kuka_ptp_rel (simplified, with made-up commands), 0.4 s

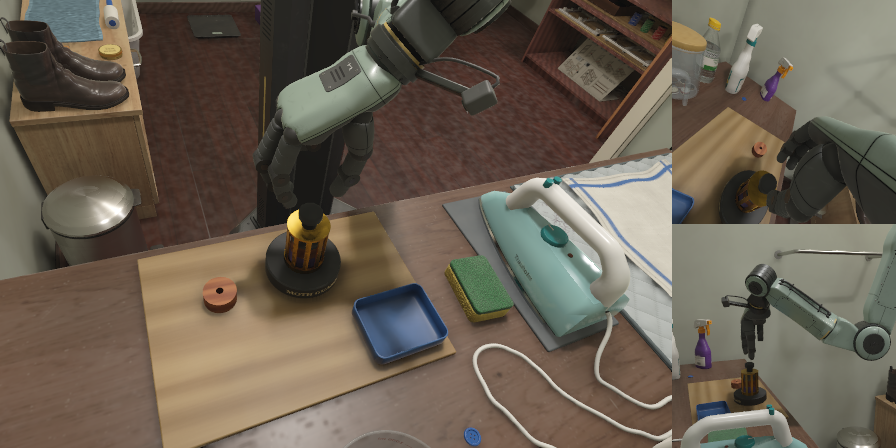R joints 29 10 115 -39 -110 58, 422 -324 173, 0 0 -100, -27 -96 0, 44, tips 20 25 148, 30 88 150, 8 88 150, -13 49 80. Torso joints 776. Camera 727 -541 532, -50 44 -74, 51 85 15

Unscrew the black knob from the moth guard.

PTP_REL {A1 -0.04, A2 -0.35, A3 -0.89, A4 0.27, A5 0.96, A6 0.85}
GRIP(46.3)
